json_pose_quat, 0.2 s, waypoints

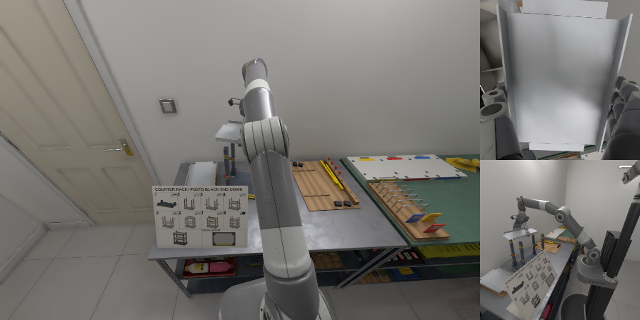R 731 -58 389, 8 8 -99, 87 -49 3, 152, tips 0 -105 168, 30 103 169, 0 104 170, -30 104 169. Base. Camera 24 137 806, 75 -17 -64, -22 -97 0
{"arm": {"position": [0.731, -0.058, 0.389], "rotation": [0.013, -0.862, -0.504, -0.056], "gripper": 0.152, "thumb": [0.000, -0.105, 0.168], "index": [0.030, 0.103, 0.169], "middle": [0.000, 0.104, 0.170], "ring": [-0.030, 0.104, 0.169]}, "base": [0.000, 0.000, 0.000]}

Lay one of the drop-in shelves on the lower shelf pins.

{"arm": {"position": [0.721, -0.061, 0.381], "rotation": [0.034, -0.837, -0.544, -0.054], "thumb": [0.000, -0.085, 0.177], "index": [0.030, 0.095, 0.173], "middle": [0.000, 0.091, 0.175], "ring": [-0.030, 0.093, 0.174]}}
